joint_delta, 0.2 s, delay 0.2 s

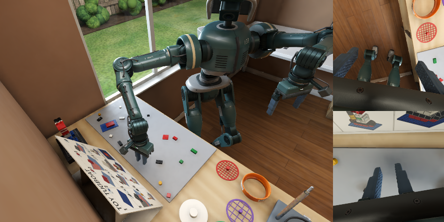R joints 28 90 -50 95 81 -64 55, 367 -551 58, 9 -10 -99, -73 -68 0, 26. L joints 109 14 -93 80 -72 95 -114, 475 21 311, 0 0 -100, 0 -100 0, 110. Torso joints 369. Base. Camera 851 -540 797, -71 18 -68, 28 96 -4

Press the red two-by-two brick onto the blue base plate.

R638286507388359376431500 B500500500
